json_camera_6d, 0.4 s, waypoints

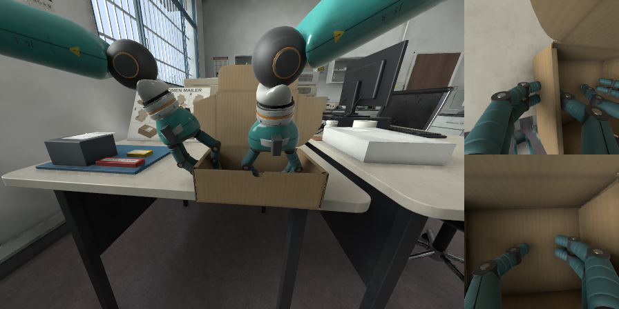R 87 53 356, 10 78 62, 99 -4 -11, 40, tips 0 -28 145, 12 29 146, -12 29 147. L -64 30 375, 42 75 51, 90 -29 -32, 16, tips 0 25 144, 12 -8 146, -12 -8 146. Base. Head 7 18. Camera 184, 0 -95 -31
{"right": {"position": [0.087, 0.053, 0.356], "rotation": [0.062, -0.624, 0.779, 0.993, -0.042, -0.112], "gripper": 0.040, "thumb": [0.000, -0.028, 0.145], "index": [0.012, 0.029, 0.146], "middle": [-0.012, 0.029, 0.147]}, "left": {"position": [-0.064, 0.030, 0.375], "rotation": [0.089, -0.591, 0.802, 0.902, -0.294, -0.317], "gripper": 0.016, "thumb": [0.000, 0.025, 0.144], "index": [0.012, -0.008, 0.146], "middle": [-0.012, -0.008, 0.146]}, "base": [0.000, 0.000, 0.000], "head": [0.119, 0.320]}

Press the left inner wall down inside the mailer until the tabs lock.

{"right": {"position": [0.090, 0.065, 0.360], "rotation": [0.057, -0.618, 0.784, 0.992, -0.051, -0.112], "gripper": 0.057, "thumb": [0.000, -0.041, 0.148], "index": [0.012, 0.028, 0.146], "middle": [-0.012, 0.034, 0.148]}, "left": {"position": [-0.062, 0.021, 0.372], "rotation": [0.089, -0.591, 0.802, 0.897, -0.302, -0.322], "gripper": 0.002, "thumb": [0.000, -0.005, 0.131], "index": [0.012, 0.019, 0.131], "middle": [-0.012, 0.018, 0.131]}, "base": [0.001, 0.000, 0.000], "head": [0.118, 0.318]}
